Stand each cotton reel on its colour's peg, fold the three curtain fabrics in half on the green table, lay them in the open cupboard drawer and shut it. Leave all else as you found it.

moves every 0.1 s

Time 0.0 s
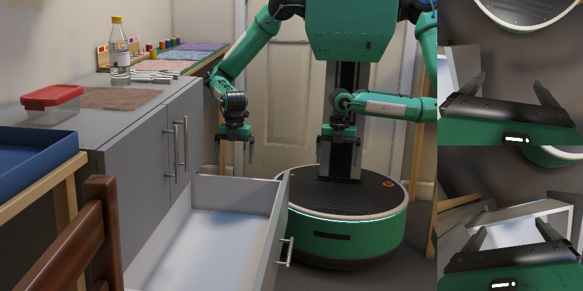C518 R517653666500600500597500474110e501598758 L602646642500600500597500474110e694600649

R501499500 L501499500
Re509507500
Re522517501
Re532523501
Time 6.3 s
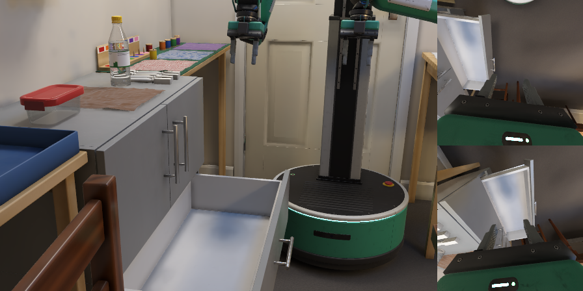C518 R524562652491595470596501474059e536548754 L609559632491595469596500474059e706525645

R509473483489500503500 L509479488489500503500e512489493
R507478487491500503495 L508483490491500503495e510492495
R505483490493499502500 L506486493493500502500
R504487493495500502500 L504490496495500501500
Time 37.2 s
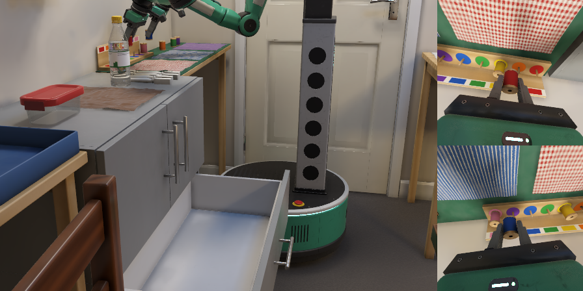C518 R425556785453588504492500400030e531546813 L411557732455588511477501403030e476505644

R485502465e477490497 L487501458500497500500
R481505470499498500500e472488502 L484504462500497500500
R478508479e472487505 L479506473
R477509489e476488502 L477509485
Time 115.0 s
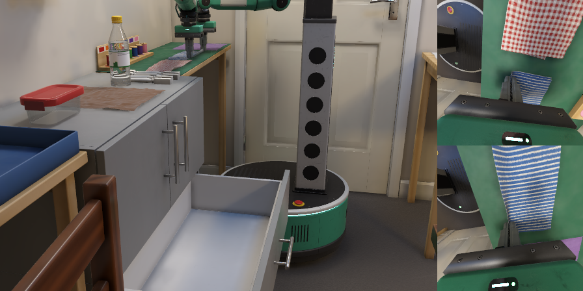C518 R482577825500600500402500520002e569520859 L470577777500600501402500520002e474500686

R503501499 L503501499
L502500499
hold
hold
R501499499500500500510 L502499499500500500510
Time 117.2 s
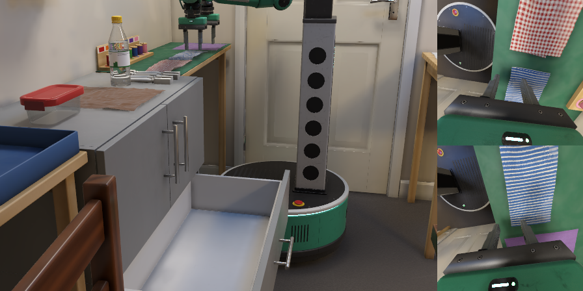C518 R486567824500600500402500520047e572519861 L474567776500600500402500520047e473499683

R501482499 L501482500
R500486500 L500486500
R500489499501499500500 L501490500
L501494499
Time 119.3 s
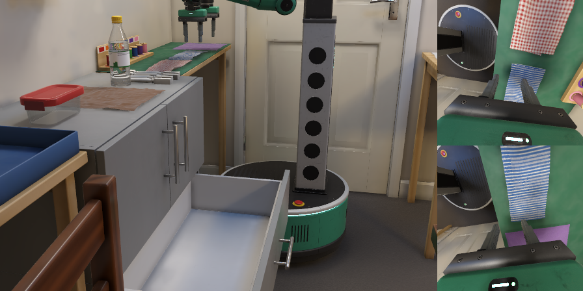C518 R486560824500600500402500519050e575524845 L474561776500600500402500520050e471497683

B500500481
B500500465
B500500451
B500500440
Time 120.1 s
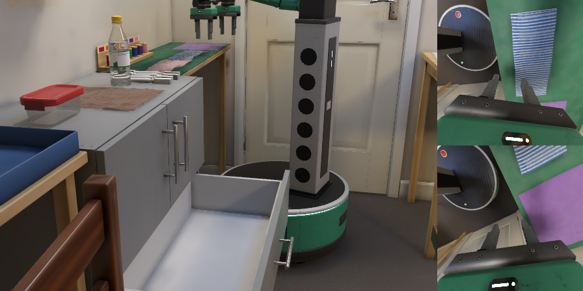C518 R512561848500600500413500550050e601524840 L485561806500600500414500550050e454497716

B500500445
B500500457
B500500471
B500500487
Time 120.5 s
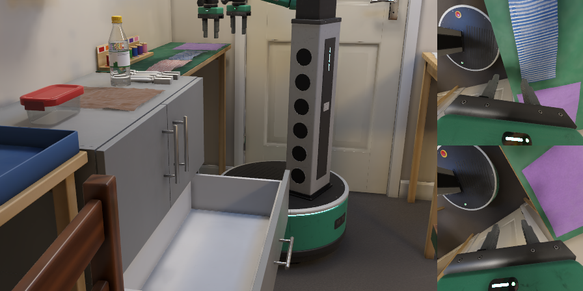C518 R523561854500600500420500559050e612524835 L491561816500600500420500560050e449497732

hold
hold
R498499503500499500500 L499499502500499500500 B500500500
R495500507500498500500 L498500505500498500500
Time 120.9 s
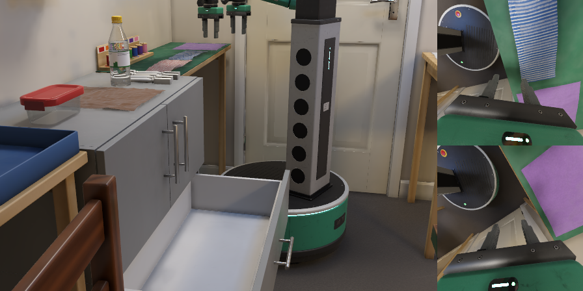C518 R522560855500600500419500559050e612524835 L491561816500600500419500559050e449497733

R491500512500497500500 L497500509500497500500
R488500516500496500500 L495500512500496500500
R485500520500495500500 L493500515500495500500
R483500522500495500500 L492501517500494500500
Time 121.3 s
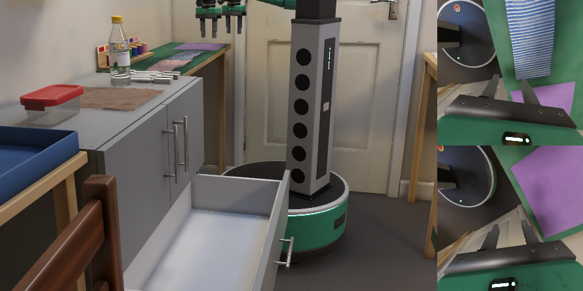C518 R516561862501600500415501553050e606524840 L488561822500600499416500554050e450498737

R482500523500495500500 L492500518501494500500
R483500524500494501500 L492500518501494500500
R483500523500494501500 L492500518500494500500
R483500523501494500500e481494521 L492501518500494500500
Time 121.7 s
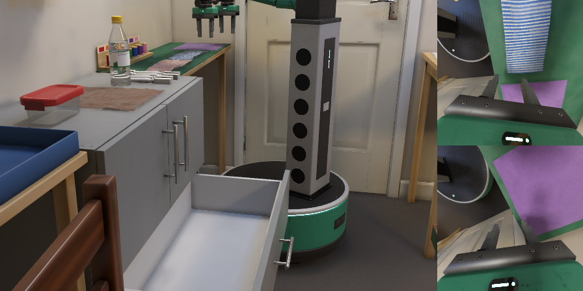C518 R508561872500600500411500546050e598523848 L484562830500600499411501546050e452498742

R482500523501494500500e480493522 L492501518500494501500
R482500524500494500500 L492500518500494501500
R482500524500494500500 L492500518501494500500
R482500524500494501500 L492500517501494500500
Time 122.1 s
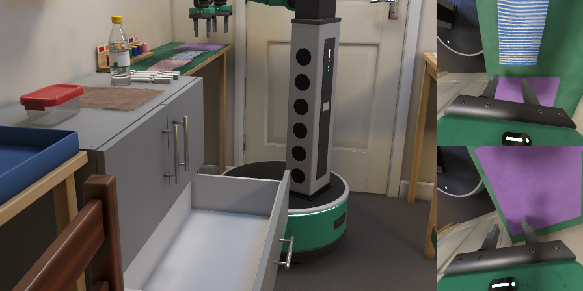C518 R500562883501600500407501537050e589520856 L480562838500600500407500537050e454497748

R482500523500495501500 L492500517500495500500
R483500523500495500500 L492500518500495500500
R482500523501494500500 L492500518501494500500
R482500523501494500500 L492501517501494500500
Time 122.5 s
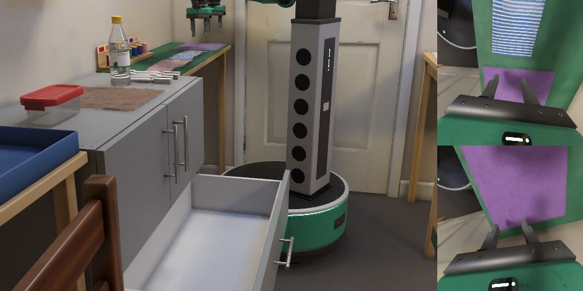C518 R491563893500600500404500529050e581516862 L476563847500600500404500530050e457496755

R485500520500495500500 L493500515500495500500
R487499517500496501500 L494500512500495501500
R490499512501497501500 L496499509
R493499508501497500500 L497499506501498500500
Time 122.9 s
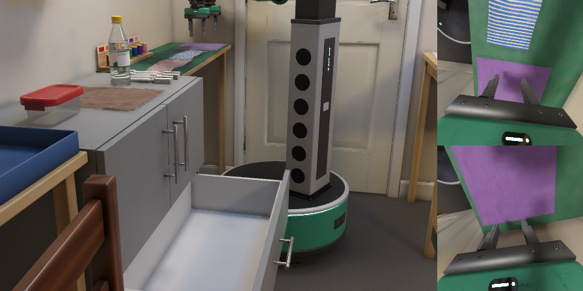C518 R486563900500600500403500524050e574512866 L474563852500600500403500524050e459495760

L498499503
R499498500 L499499500500499500500
hold
hold
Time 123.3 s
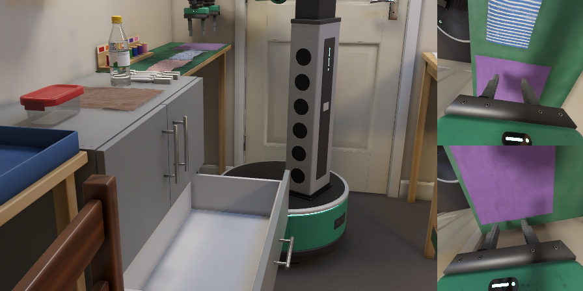C518 R485563901500600500403500523050e572512867 L473563853500600500403500523050e459495761

R500502499 L500502498
R499505498 L499506498
R497509497 L498510497
R496512497 L498513497
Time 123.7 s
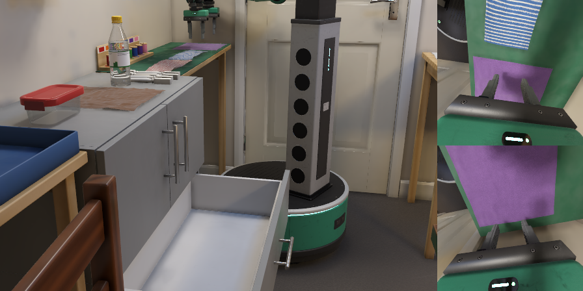C518 R484566901500600500403500523050e572512866 L473566852500600500403500523050e460496761

R496515498500499501500 L497516497500499500500
R496517498 L497517497
R496517498 L497517497
R496514498 L497514497
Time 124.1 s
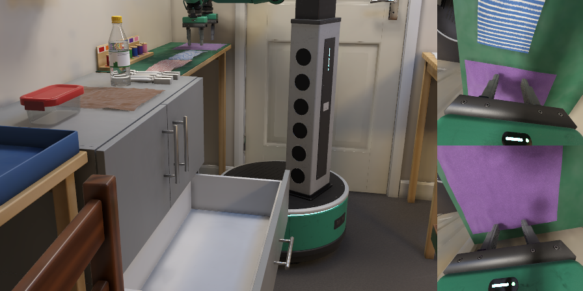C518 R482574900500600500402500522050e569512865 L471574851500600500402500522050e462497761

R497510497 L498510498
R498506497 L499507498
hold
R500500499
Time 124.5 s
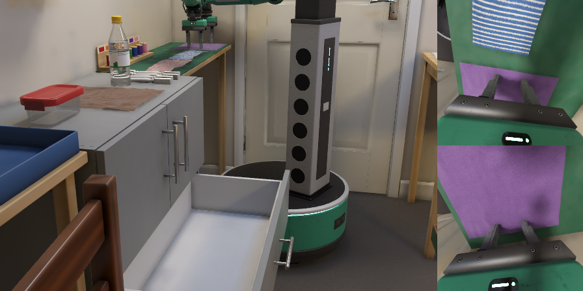C518 R481576900500600500402500522050e568512864 L471577851500600500402500522050e463498761

L500499499
hold
R501499499
R501500499 L501500499
R501501499 L501501499
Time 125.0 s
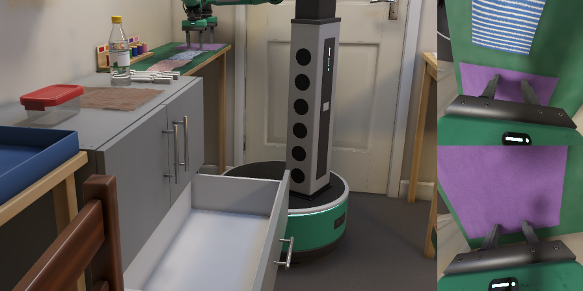C518 R481577900500600500402500522050e568512864 L471577851500600500402500522050e463498761

R500502499 L501502499
R500502499 L500502499
R500502499 L500502499
R501502499 L500502498
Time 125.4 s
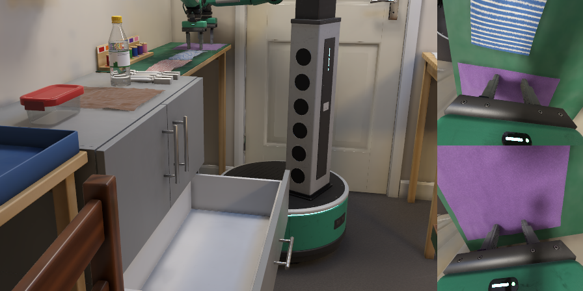C518 R481578900500600500402499522050e567512863 L471578851500600500402500522050e464499761

R501502499 L500503498
R501503499500500500494 L500503498500499500496
L500502498
L501502498500500500497
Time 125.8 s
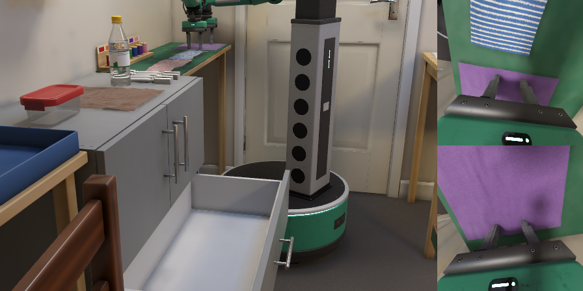C518 R481578900500600500402500522050e567512863 L470578851500600500402500521044e464499761

hold
R501502499
hold
R500502499500500500496 L501503498499500500497
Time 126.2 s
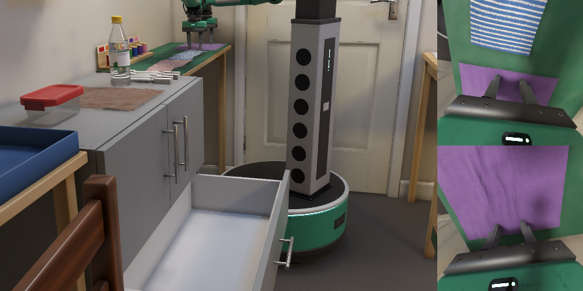C518 R481578900500600500402500522041e567512863 L471578851500600500402499521041e464499761

hold
R500502499500500500495 L500502498500500500495
hold
R501502499500500500496 L500502498500500500496
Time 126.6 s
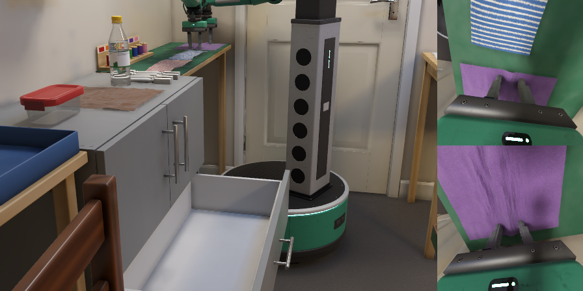C518 R481578900500600500402500522034e567512863 L471578851500600501402499521034e464499761

hold
R501501499500500500495 L500502498500500500495
hold
R501502499500500500496 L500503498499500500496
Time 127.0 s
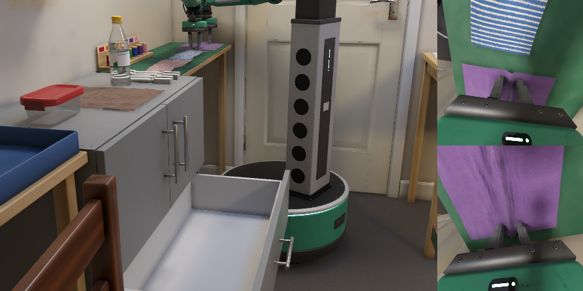C518 R481578900500600500402500522026e567512863 L471578851500600501402499521026e464499761

hold
R501502499500500500495 L501502498500500500495
hold
R501502499500500500496 L500502498500500500496
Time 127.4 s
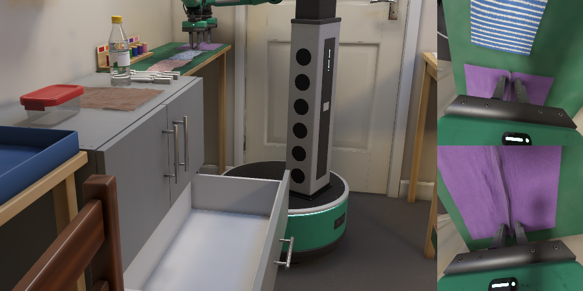C518 R481578900500600500402500521018e567512864 L471578851500600501402499521019e464499761

hold
R501502499500500500495 L500503498499500500495
hold
R501502499500500500493 L500502498500500500493
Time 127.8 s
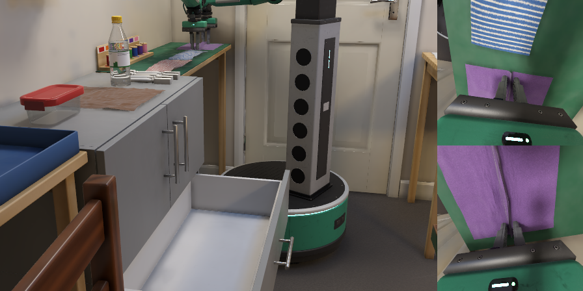C518 R481578900500600500402500521006e567512863 L471578851500600500402500521006e464499761

R500502499500500500493 L500502498500500500493
R501502499500500500495 L500502498500500500495
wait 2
L500503498
hold
L500502498
R501503499
hold
R501502499 L500503498
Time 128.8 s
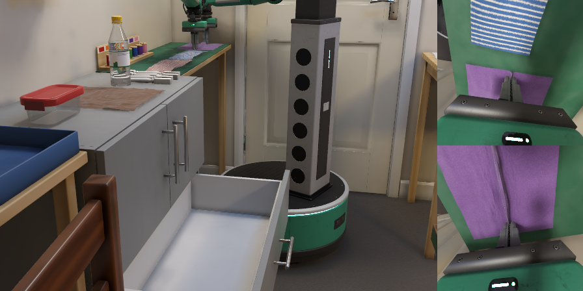C518 R481578900499600500402500521002e567512863 L471578851500600501402500521002e464499761

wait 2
R501499499 L500500498
R500495499 L500496498
R500490499 L499490499
R500484499 L499485499
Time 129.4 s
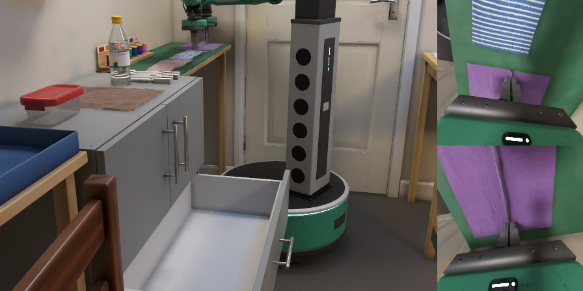C518 R481576900500600500402500521002e567512864 L470576851500600500402500521002e463499760

R499481499 L499481499
R498479499 L498478499499500499500
R496478500 L496478500
R494478501500500499500 L494479500
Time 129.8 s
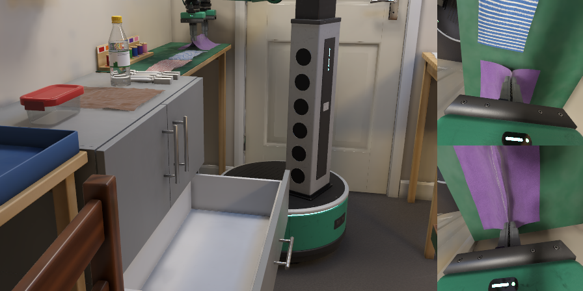C518 R480567900500600500402500521002e567511865 L469567851501600499402501521002e460496760

R492479501 L493480501
R491480501 L491481502
R490481502 L489481502
R488482502 L488482502
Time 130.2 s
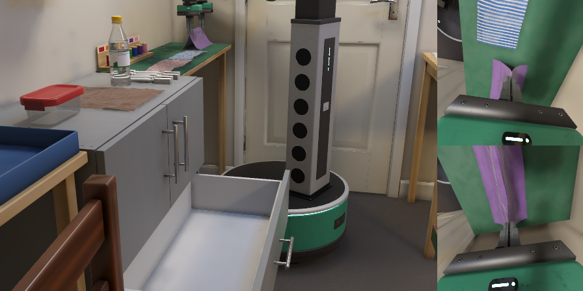C518 R475559901500600500402500521002e563509867 L465559853501600499402501521002e457493760

R487483502 L487483502
R486483502 L486484502
R488485501 L488486501
R490487501 L490488501
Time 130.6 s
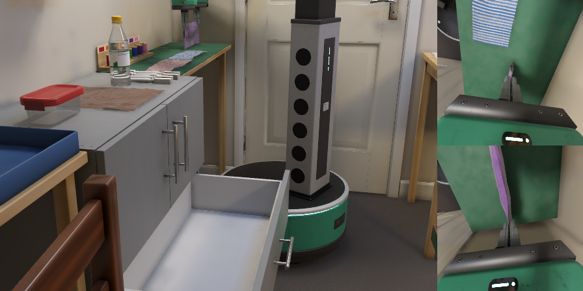C518 R470553902501600500402501521002e557505868 L459553854501600499402501521002e454490760

R493491501 L493490501
R495493501 L495493500
R498496500 L498496500
hold
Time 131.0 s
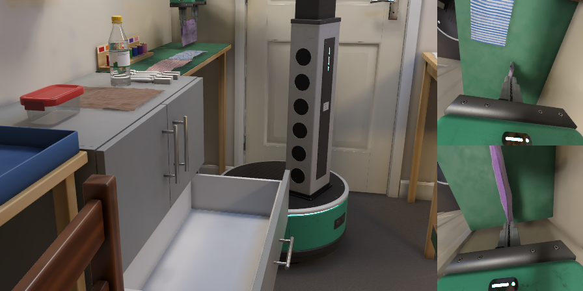C518 R468550903501600500402501521002e555504868 L457550854501600499402501521002e453489761

hold
hold
hold
hold
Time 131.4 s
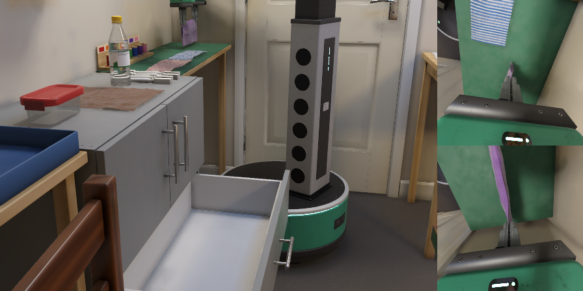C518 R468550903500600500402500521002e555504868 L457550854501600499402501521002e453489761

hold
hold
R502500498 L502501498
R504502497 L504502498
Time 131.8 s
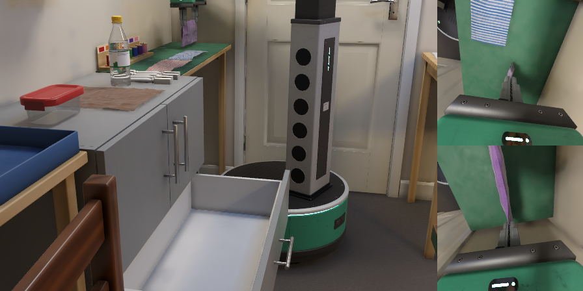C518 R468551903500600500402500521002e555504868 L458551854501600499402501521002e453489761

R507503497 L506504497
R509505497 L508505497
R510507497 L510507496
R511508497501500501500 L512508496501500501500
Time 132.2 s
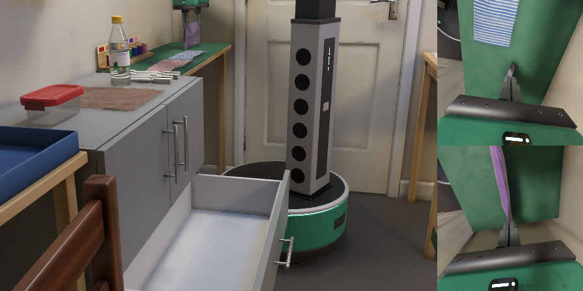C518 R472554902500600500402500521002e558506868 L461554853500600499402500521002e454490760

R512508496 L512508496e503503499
R511508496 L511508496
R511509496 L511509496
R511510496 L511510496
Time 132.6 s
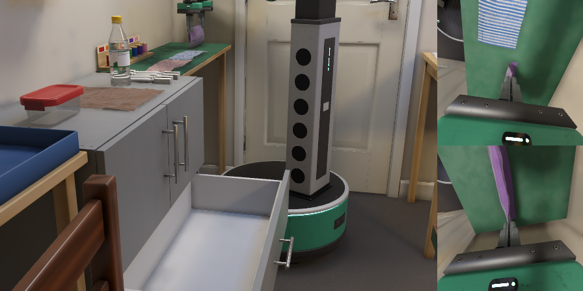C518 R477558901500600500402499521002e564509866 L466558852500600500402500521002e456492759

R511510496 L511509496
R511509497 L511509496
R511509497e509502501 L511510496
R511509496 L511510496
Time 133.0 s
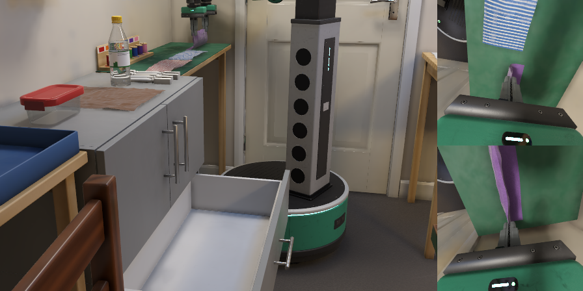C518 R481563900500600500402499521002e569511866 L471562851500600500402500521002e458495759

R511509496 L511510497
R511510496 L510509497
R511510497 L510509496
R510509497 L511510496
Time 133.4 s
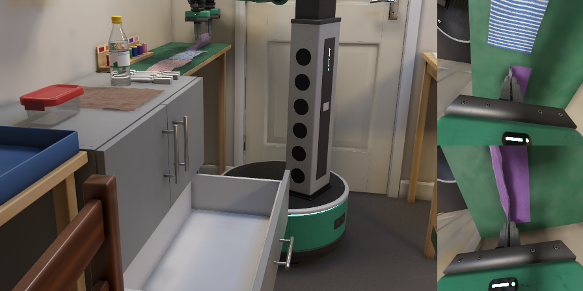C518 R486567899500600500402499521002e573513865 L475567850500600500402500521002e461497759

R511509497 L511510497
R511509497 L511509497
R511510496 L511509496
R510509496 L511510496
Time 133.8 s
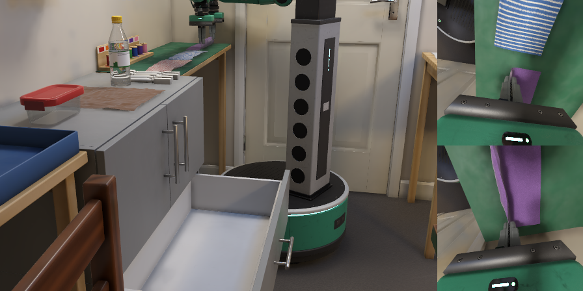C518 R490572898499600500402499521002e578514863 L480572849500600500402500521002e464500759

R511508496 L511509496
R511509496 L511509496
R510508497 L510508496
R509506497 L509506497
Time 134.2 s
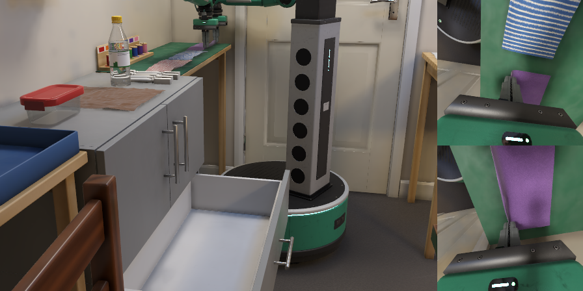C518 R495576897499600500402499521002e582516862 L484576848500600500402500521002e466502758

R507504497 L506504498
R504502498 L504502498
R502501498 L502501498
hold
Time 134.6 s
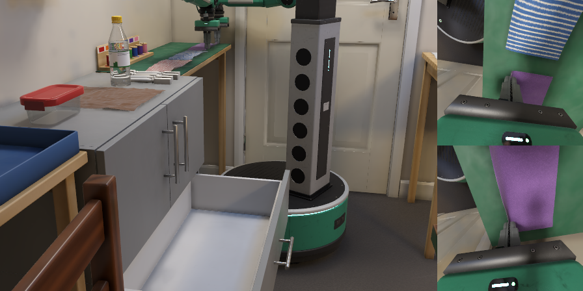C518 R496577897499600500402499521002e584516861 L486577848500600500402500521002e467503758

hold
hold
R501498499500500500510 L501499499500500500510
R502498499500500500519 L502499498500500500519
R504499498 L504499498
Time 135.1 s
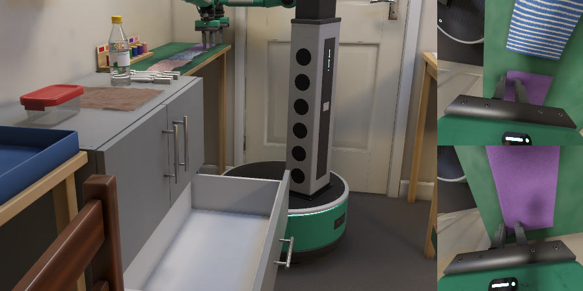C518 R497577897499600500402499521021e584516861 L486577848500600500402500521021e468503758

R505499497500500500509 L505499497500500500509
R506499497 L506499497
R506499498 L506499497
R505499498 L505499498
